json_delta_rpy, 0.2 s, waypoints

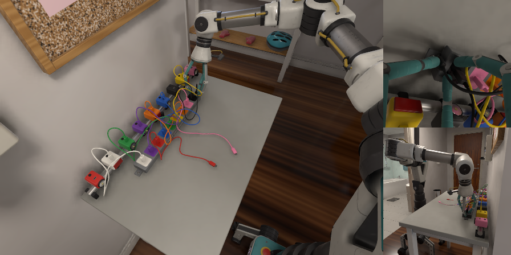R 620 -418 36, 1 36 -93, 1 93 36, 23, tips 0 -19 200, 16 9 200, -15 9 199. Base. Camera 277 201 681, 32 -53 -79, -88 -47 -4

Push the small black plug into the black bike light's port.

{"arm": {"position": {"x": 0.6, "y": 4.0, "z": 2.3}, "rotation": {"roll": 0.3, "pitch": 0.0, "yaw": 0.1}, "grip": 0.04, "thumb": {"thumb_x": 0.0, "thumb_y": 10.5, "thumb_z": -3.0}, "index": {"index_x": -0.7, "index_y": -0.6, "index_z": 0.1}, "middle": {"middle_x": 0.1, "middle_y": -0.1, "middle_z": 0.1}}, "base": {"forward": -0.1, "left": 0.0, "turn_left": 0.0}}
